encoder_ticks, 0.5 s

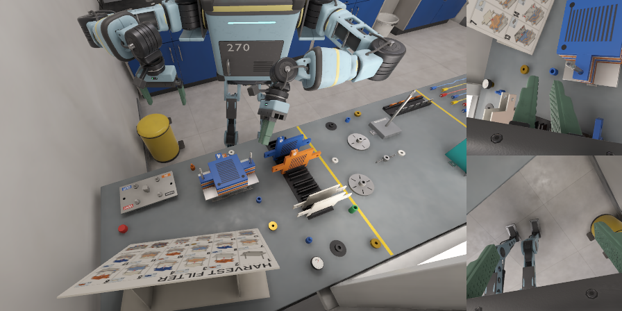R joints 117 61 -82 118 99 -100 58, 419 -290 239, 0 0 -100, 0 -100 0, 110. L joints 107 30 -88 113 44 -72 12, 563 45 208, 68 -23 -69, -73 -30 -61, 15. Torso joints 451. Base. Camera 986 -10 726, -57 -6 -82, -5 100 -4
3378,2746,1115,3393,3170,912,2705,110,3271,2392,1044,3331,2551,1226,2181,15,451,0,0,2048

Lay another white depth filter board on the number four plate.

3379,2746,1115,3393,3171,911,2705,110,3276,2507,1102,3121,2926,1326,1865,15,450,0,0,2048
